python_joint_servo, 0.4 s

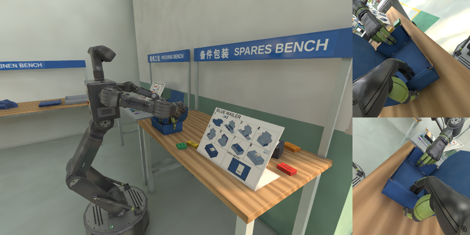R joints 75 49 -89 89 115 -54 -63, 478 -154 56, 2 6 -100, 1 100 6, 32, tips 15 23 124, 24 71 125, 6 70 126, -10 40 66, -22 39 60. L joints 84 37 -102 88 112 -49 -54, 477 90 41, 3 6 -100, 5 100 6, 33, tips 15 -24 124, 23 -75 125, 6 -70 125, -10 -42 62, -21 -40 54. Torso joints 453. Base. Camera -119 -1263 543, 47 83 -31, 86 -50 -3
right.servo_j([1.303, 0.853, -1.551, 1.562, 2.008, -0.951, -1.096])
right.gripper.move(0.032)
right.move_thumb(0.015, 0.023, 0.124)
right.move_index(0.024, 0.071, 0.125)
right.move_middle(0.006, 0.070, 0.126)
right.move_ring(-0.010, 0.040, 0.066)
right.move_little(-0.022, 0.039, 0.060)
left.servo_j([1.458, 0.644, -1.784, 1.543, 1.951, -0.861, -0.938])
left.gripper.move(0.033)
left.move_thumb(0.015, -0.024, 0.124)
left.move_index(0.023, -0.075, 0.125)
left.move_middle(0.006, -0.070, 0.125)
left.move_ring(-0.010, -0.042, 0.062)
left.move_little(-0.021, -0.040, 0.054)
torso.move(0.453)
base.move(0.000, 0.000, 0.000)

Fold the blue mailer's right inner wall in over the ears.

right.servo_j([1.304, 0.853, -1.570, 1.547, 2.037, -0.933, -1.130])
right.gripper.move(0.030)
right.move_index(0.024, 0.069, 0.125)
right.move_middle(0.007, 0.068, 0.125)
right.move_ring(-0.009, 0.039, 0.067)
right.move_little(-0.021, 0.039, 0.059)
left.servo_j([1.386, 0.716, -1.705, 1.539, 2.040, -0.823, -1.038])
left.gripper.move(0.019)
left.move_thumb(0.016, -0.039, 0.121)
left.move_index(0.023, -0.072, 0.124)
left.move_middle(0.006, -0.066, 0.123)
left.move_ring(-0.010, -0.043, 0.059)
left.move_little(-0.021, -0.040, 0.053)
